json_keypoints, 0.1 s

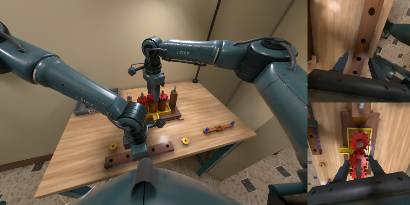R 505 -28 135, 0 0 -100, 90 43 0, 54. L 286 34 28, 0 0 -100, -98 -18 0, 58. Base. Head -4 42. Camera 113 -6 438, 74 -5 -67, -7 -100 0
{"right": {"points": [505.1, -27.8, 254.9, 471.2, -43.8, 135.1, 538.2, -11.8, 134.8]}, "left": {"points": [285.6, 34.6, 148.2, 247.2, 27.2, 28.2, 324.0, 41.6, 28.2]}, "base": [0.0, 0.0, 0.000], "head": [-0.066, 0.729]}

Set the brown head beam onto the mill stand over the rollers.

{"right": {"points": [505.1, -27.8, 249.9, 475.6, -41.7, 130.1, 533.8, -14.0, 129.8]}, "left": {"points": [285.5, 34.7, 144.2, 247.2, 27.2, 24.2, 324.0, 41.6, 24.2]}, "base": [0.0, -0.1, 0.000]}
